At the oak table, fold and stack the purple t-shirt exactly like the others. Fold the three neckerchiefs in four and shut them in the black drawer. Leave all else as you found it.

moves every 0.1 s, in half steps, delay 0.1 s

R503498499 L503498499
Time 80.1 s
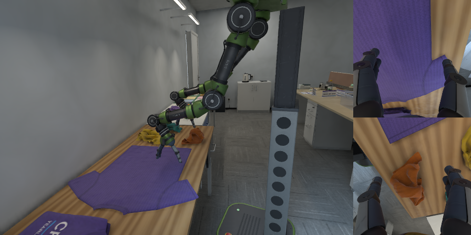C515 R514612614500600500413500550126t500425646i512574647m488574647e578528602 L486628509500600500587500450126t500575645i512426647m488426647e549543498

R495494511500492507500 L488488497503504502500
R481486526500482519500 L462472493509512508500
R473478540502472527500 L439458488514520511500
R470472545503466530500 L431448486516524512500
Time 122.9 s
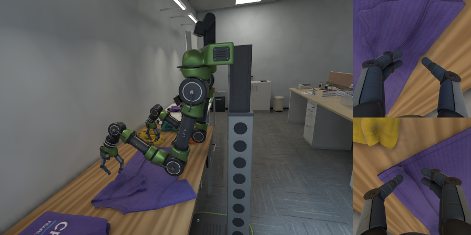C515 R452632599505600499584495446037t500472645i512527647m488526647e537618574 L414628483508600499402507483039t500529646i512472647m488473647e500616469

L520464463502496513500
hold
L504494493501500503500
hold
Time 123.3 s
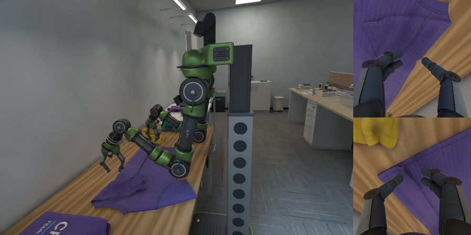C515 R452632599505600499584495446037t500472645i512527647m488526647e537618574 L416623477500600500402500481039t500529646i512472647m488473647e503617468

hold
hold
L502512513498502492500
L500526526497504486500
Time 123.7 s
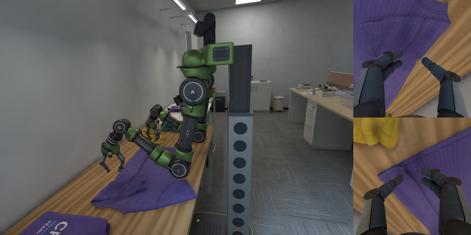C515 R452632599505600499584495446037t500472645i512527647m488526647e537618574 L416623477501600500402501481039t500529646i512472647m488473647e503617468

L499538535496506481500
L500542538497508479500
L500540538497508479500
L500540538497508479500
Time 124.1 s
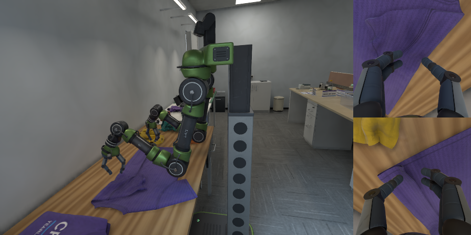C515 R452632599505600499584495446037t500472645i512527647m488526647e537618574 L416630483513599497402512485039t500529646i512472647m488473647e499616470

L500540538495506478500
L499540535496506481500
L501538524497504486500
L502536513
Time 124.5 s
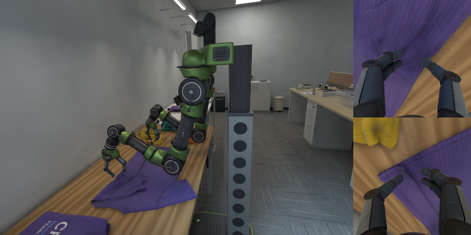C515 R452632599505600499584495446037t500472645i512527647m488526647e537618574 L416637489524597494404523488039t500529646i512472647m488473647e495615473

L502536504
L503536499
L503534499
L501532498
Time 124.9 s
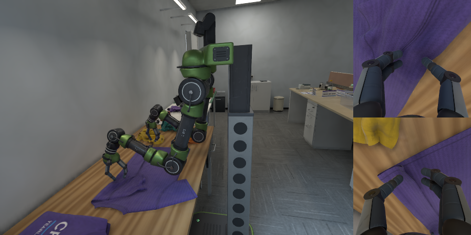C515 R452632599505600499584495446037t500472645i512527647m488526647e537618574 L416643490525597493404524488039t500529646i512472647m488473647e497615472

L503522499
hold
hold
L502500501
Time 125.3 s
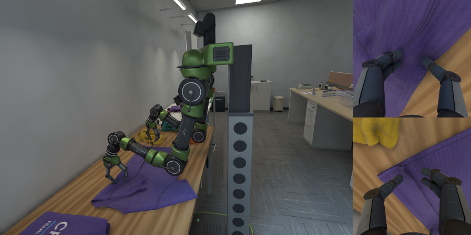C515 R452632599505600499584495446037t500472645i512527647m488526647e537618574 L416646490525597494404524488039t500529646i512472647m488473647e498616472

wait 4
L501500498
hold
L501502498
hold
hold
hold
L503502499t500501500
hold
L500502500
L494502501t500501500
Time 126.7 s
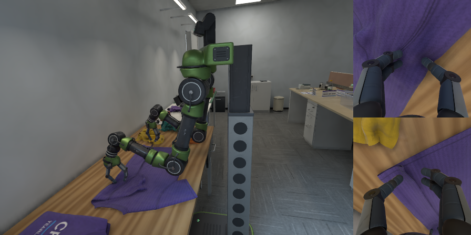C515 R452632599505600499584495446037t500472645i512527647m488526647e537618574 L416647490525597494404524488039t500529645i512472647m488473647e498616472

L491502504
L488500504
L486500503t500502500
L486502503
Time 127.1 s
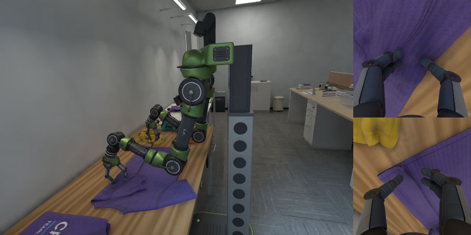C515 R452632599505600499584495446037t500472645i512527647m488526647e537618574 L415647490525597493404524488038t500528645i512472647m488473647e496615472

L487502502t500503501
L489500503
L489500503t500504501
L486502503
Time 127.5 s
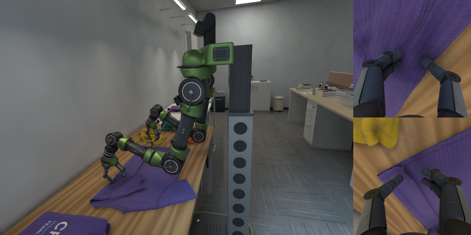C515 R452632599505600499584495446037t500472645i512527647m488526647e537618574 L412647491525597493404524488038t500527645i512472647m488473647e494614473

L486502503t500504501
L486502503t500505501
L489502503
L494502501
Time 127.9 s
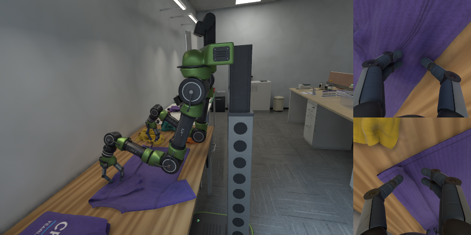C515 R452632599505600499584495446037t500472645i512527647m488526647e537618574 L410647491525597493404524488038t500528645i512472647m488473647e492613474

hold
Lt500506502
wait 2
Lt500506501
R500496500 L501500498
R500486500e500488500 L501490498e498488499
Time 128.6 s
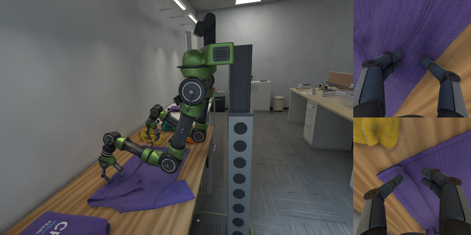C515 R452632599505600499584495446037t500472645i512527647m488526647e537618574 L409647492525597493404524488039t500528646i512472647m488473647e492613474

R500472500e500472500 L501476498e498472499
R503456499e500456500 L501458498e498456499
R503442499e497448501 L503444499t500500499e497448501
R503434499e494446501 L503434499t500496499e494444501
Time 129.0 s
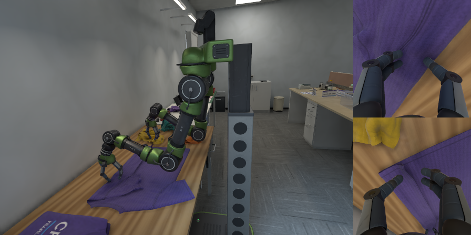C515 R452627599505600499584495446037t500472645i512527647m488526647e537613574 L409642491525597494404524488044t500534646i512472647m488473647e492607474

R503436499e494446501 L502436501e494444501
R501442498e497446501 L502442501t500497500e497446501
R501448498e497446501 L502446501e497446501
R500448500e497446501 L503446499e497446501
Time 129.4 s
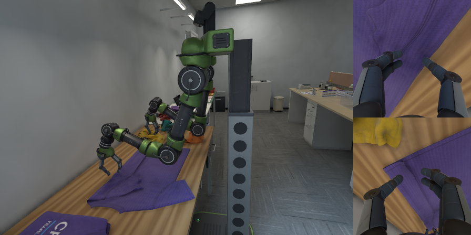C515 R452616599505600499584495446037t500472645i512527647m488526647e536603574 L409632492525597494404524488040t500530646i512472647m488473647e491598474

R502448501e500446500 L503446499e498446499
R503444499e497446501 L503444499e497446501
R503446499e500448500 L503446499e497446501
R503444499e497448501 L501446498e497446501
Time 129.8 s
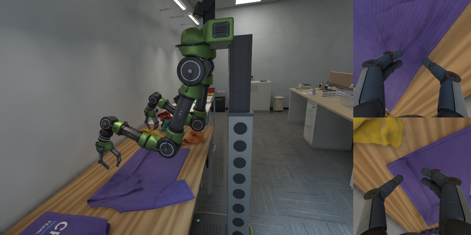C515 R452607599505600499584495446037t500472645i512527647m488526647e536594574 L409623492525597494404524488040t500529646i512472647m488473647e491589474

R503446499e497448501 L501446498e497446501
R503448499e500448500 L501448498e497446501
R503454499e503448499 L503454499e500448500
R503466499e506452499 L503464499e501452498
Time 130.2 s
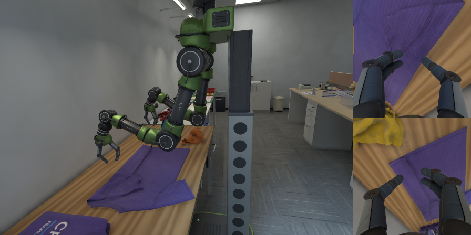C515 R452598599505600499584495446037t500472645i512527647m488526647e536585574 L409614491525597494404524488040t500529646i512472647m488473647e491580474

R501480498
hold
hold
hold
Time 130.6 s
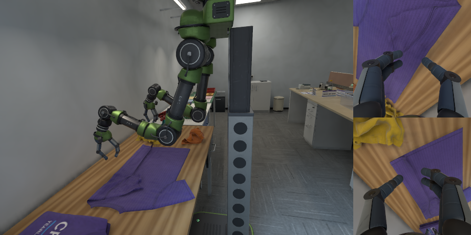C515 R452595599505600499584495446037t500472645i512527647m488526647e537582574 L409611491525597494404524488040t500529646i512472647m488473647e492577474

hold
hold
hold
B493504500
